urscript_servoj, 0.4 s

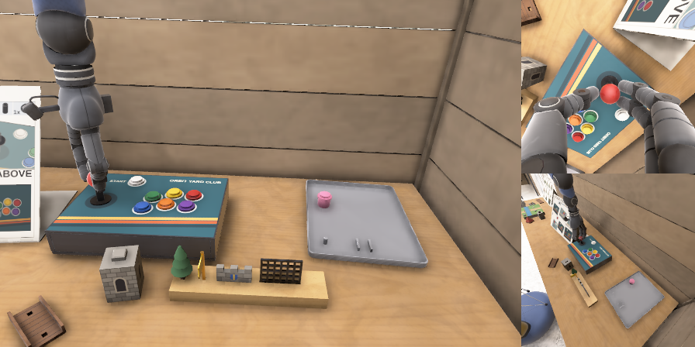R joints 120 14 134 118 33 6 156, 498 -636 117, 0 1 -100, 99 -15 0, 31, tips 0 -27 176, 15 26 177, -15 26 178. Torso joints 796. Base. Camera -149 -472 443, 65 -60 -47, -67 -75 3
servoj([2.0964, 0.2515, 2.3439, 2.0575, 0.5698, 0.1035, 2.7151])
rq_move(204)
set_thumb([0.000, -0.027, 0.176])
set_index([0.015, 0.026, 0.177])
set_middle([-0.015, 0.026, 0.178])
set_torso([0.796])
set_base([0.000, 0.000, 0.0000])

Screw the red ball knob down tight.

servoj([2.0522, 0.2128, 2.2999, 2.0484, 0.6468, 0.1001, 2.2823])
rq_move(197)
set_thumb([0.000, -0.030, 0.176])
set_index([0.015, 0.027, 0.178])
set_middle([-0.015, 0.028, 0.178])
set_base([0.000, 0.000, -0.0003])
